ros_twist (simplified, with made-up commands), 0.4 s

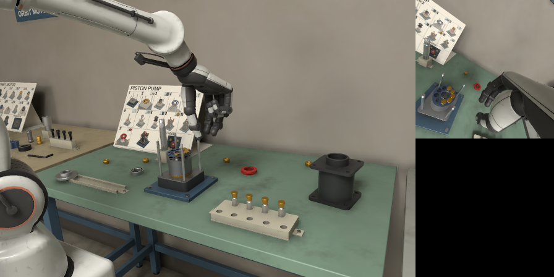R 529 -134 204, 3 1 -100, 98 -18 3, 26, tips 21 43 177, 34 90 178, 9 90 178, -14 58 93, -30 55 85. Base. Camera -209 -585 432, 82 49 -28, 50 -86 -5

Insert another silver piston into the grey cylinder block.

twist: {linear: {x: -0.085, y: -0.178, z: -0.074}, angular: {x: 0.01, y: 0.02, z: -0.28}}
gripper: {position: 0.026}
thumb: {thumb_x: 0.000, thumb_y: 0.000, thumb_z: 0.000}
index: {index_x: 0.000, index_y: 0.000, index_z: 0.000}
middle: {middle_x: 0.000, middle_y: 0.000, middle_z: 0.000}
ring: {ring_x: 0.000, ring_y: 0.000, ring_z: 0.000}
little: {little_x: 0.000, little_y: 0.000, little_z: 0.000}
cmd_vel: {linear: {x: 0.000, y: 0.000}, angular: {z: 0.000}}
